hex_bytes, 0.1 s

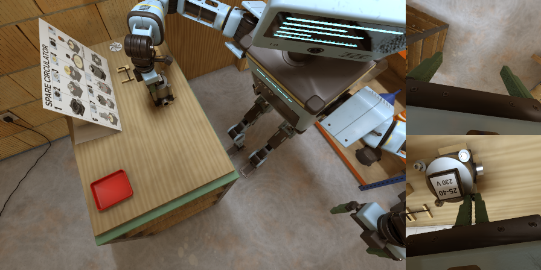R -186 691 519, 0 100 0, 47 0 -88, 8. L 420 606 1, 0 100 0, 59 0 -81, 110. Base. Camera 838, 2 91 41, 100 -3 0

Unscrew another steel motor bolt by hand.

7EE7FB7FF7FF7FE9F8CB3800800800800800800000800800800
